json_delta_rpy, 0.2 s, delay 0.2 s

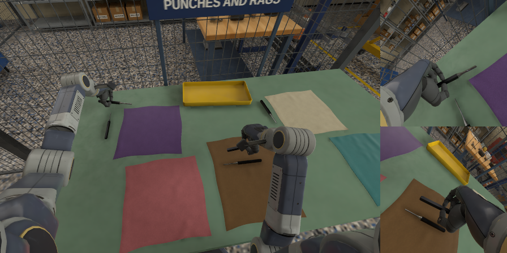R 432 -206 916, 0 0 -100, 99 14 0, 3, tips 18 33 106, 19 58 108, 7 44 64, -10 42 57, -22 41 52. L 699 383 878, 0 0 -100, -100 -6 0, 2, tips 17 -34 107, 19 -57 108, 6 -44 64, -10 -42 57, -22 -41 52. Base. Head 0 52. Camera 109 1 1454, 61 0 -79, 0 -100 0

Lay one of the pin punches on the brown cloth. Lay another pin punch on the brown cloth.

{"right": {"position": {"x": -2.8, "y": -2.3, "z": -13.8}, "grip": 0.00}, "left": {"position": {"x": -0.1, "y": -0.3, "z": 0.2}, "grip": 0.00}}
